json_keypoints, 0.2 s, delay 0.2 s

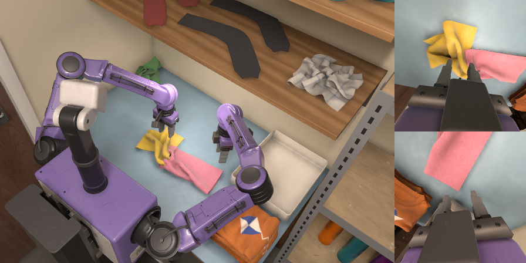R 526 -134 101, -14 -3 -99, 71 70 -12, 50. L 474 110 112, 0 0 -100, 7 -100 0, 39. Base. Camera -196 -507 1189, 53 37 -76, 61 -79 4
{"right": {"points": [543.1, -130.4, 220.1, 501.2, -158.1, 105.7, 550.3, -109.7, 97.1]}, "left": {"points": [474.6, 109.3, 232.0, 476.2, 80.3, 111.9, 472.2, 139.3, 112.2]}, "base": [0.0, 0.0, 0.000]}

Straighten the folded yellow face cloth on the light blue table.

{"right": {"points": [521.4, -98.9, 224.3, 495.3, -136.3, 107.4, 526.1, -69.7, 102.3]}, "left": {"points": [473.6, 139.6, 248.0, 473.7, 110.3, 127.9, 472.6, 169.4, 128.1]}, "base": [0.0, 0.0, -0.001]}
